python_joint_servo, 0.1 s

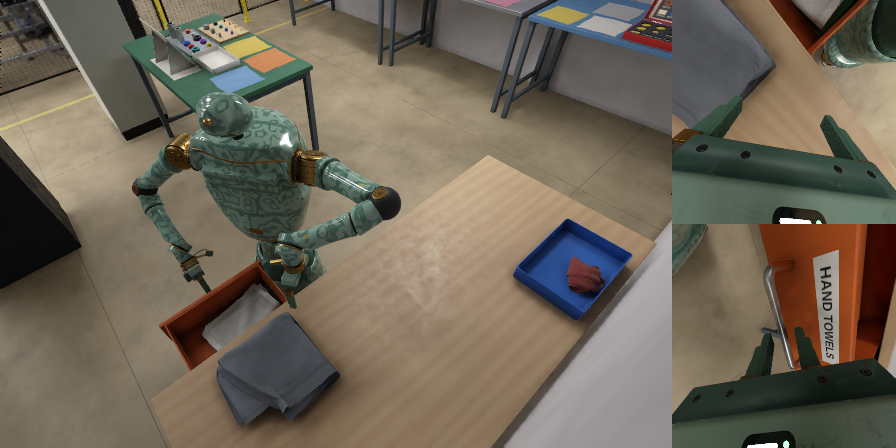R joints 12 56 -57 111 42 -24 -86, 346 -171 703, 40 58 -71, 41 58 70, 30. L joints 122 60 -126 132 109 -84 2, 383 264 941, 7 2 -100, -100 3 -7, 110. Torso joints 307. Base. Camera 948 606 1975, -62 -22 -75, -26 96 -6
right.servo_j([0.210, 0.973, -0.995, 1.936, 0.728, -0.420, -1.507])
right.gripper.move(0.030)
left.servo_j([2.136, 1.055, -2.200, 2.301, 1.900, -1.467, 0.028])
left.gripper.move(0.110)
torso.move(0.307)
base.move(0.000, 0.000, 0.000)

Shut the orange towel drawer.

right.servo_j([0.217, 0.961, -0.999, 1.924, 0.729, -0.423, -1.510])
